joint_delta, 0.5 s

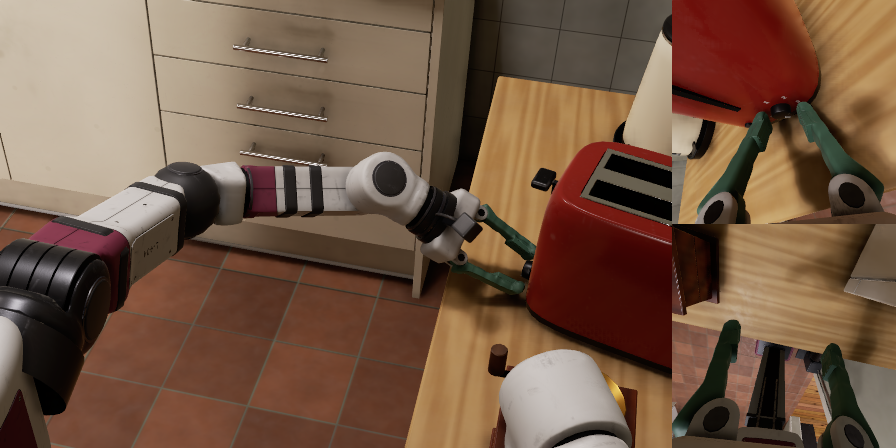R joints 111 -1 4 -156 107 -154, 523 61 207, 0 0 -100, 0 -100 0, 100. L joints -3 71 59 -58 31 -90, 477 608 35, 85 6 -52, -21 -86 -46, 33. Torso joints 680. Camera 485 -380 934, -18 74 -65, 97 25 1

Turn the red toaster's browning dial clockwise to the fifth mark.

R504500492501496498500 L624485313500739576500
